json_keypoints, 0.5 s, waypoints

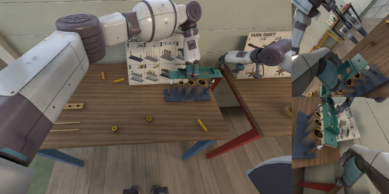R 648 -518 175, 33 -33 -88, 70 71 0, 45, tips 21 25 153, 30 90 155, 6 91 154. L 584 -260 223, -1 -27 -96, 100 0 -1, 52, tips 22 -21 153, 34 -94 155, 9 -94 155. Base. Head -3 55. Camera 104 -6 694, 57 -3 -82, -5 -100 0
{"right": {"points": [607.7, -478.2, 280.8, 625.0, -541.0, 174.9, 670.5, -495.1, 174.9], "thumb": [21.5, 25.4, 153.1], "index": [29.6, 90.2, 154.9], "middle": [6.0, 90.5, 154.4]}, "left": {"points": [585.4, -227.0, 338.3, 619.8, -259.6, 222.4, 548.0, -259.8, 223.3], "thumb": [22.2, -21.5, 153.3], "index": [34.3, -93.6, 154.6], "middle": [9.5, -93.7, 154.8]}, "base": [0.0, 0.0, 0.000], "head": [-0.053, 0.961]}

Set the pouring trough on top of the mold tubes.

{"right": {"points": [607.7, -476.9, 281.3, 625.2, -539.6, 175.4, 670.6, -493.7, 175.4], "thumb": [21.7, 25.3, 152.8], "index": [29.6, 90.4, 155.0], "middle": [6.0, 91.1, 154.5]}, "left": {"points": [586.6, -229.5, 324.5, 614.9, -263.2, 209.2, 557.6, -263.4, 209.4], "thumb": [24.4, -51.6, 146.3], "index": [32.6, -78.5, 151.8], "middle": [8.6, -77.1, 149.8]}, "base": [0.1, 0.0, 0.000], "head": [-0.053, 0.960]}
